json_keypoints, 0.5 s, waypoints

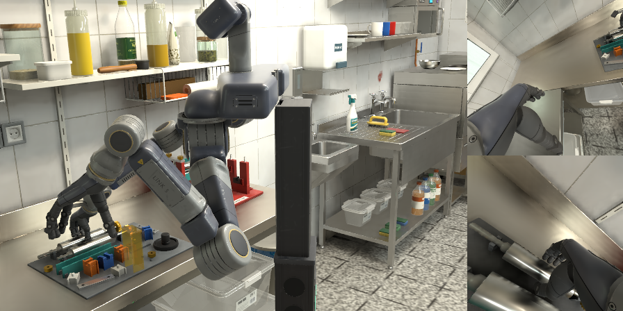R 656 -166 37, 0 1 -100, 87 -49 0, 50, tips 15 14 124, 21 79 125, 4 80 125, -13 80 122, -28 83 109. L 282 460 363, 0 0 -100, -100 0 0, 96, tips 15 12 123, 21 -106 124, 4 -106 125, -13 -107 122, -28 -104 102. Base. Camera -209 1326 768, 19 -95 -26, -98 -19 -3
{"right": {"points": [655.2, -166.9, 157.3, 625.1, -148.7, 37.3, 686.3, -183.5, 37.3], "thumb": [15.1, 13.9, 124.4], "index": [20.6, 79.3, 125.1], "middle": [4.0, 79.5, 125.4], "ring": [-12.5, 80.4, 121.9], "little": [-27.6, 82.5, 109.3]}, "left": {"points": [282.6, 459.9, 482.9, 224.3, 459.7, 363.1, 340.3, 459.7, 362.8], "thumb": [15.1, 12.0, 123.1], "index": [21.1, -105.7, 124.2], "middle": [4.0, -106.2, 125.3], "ring": [-12.5, -106.9, 121.5], "little": [-28.1, -104.4, 102.2]}, "base": [0.0, 0.0, 0.000]}

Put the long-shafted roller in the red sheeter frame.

{"right": {"points": [656.3, -165.8, 157.7, 630.5, -151.1, 37.8, 681.4, -180.6, 37.7], "thumb": [15.1, 18.5, 124.5], "index": [20.6, 73.3, 125.1], "middle": [4.0, 72.7, 125.4], "ring": [-12.5, 73.7, 121.9], "little": [-27.6, 76.7, 109.3]}, "left": {"points": [282.6, 459.4, 483.0, 224.3, 459.4, 363.1, 340.3, 459.4, 362.9]}}
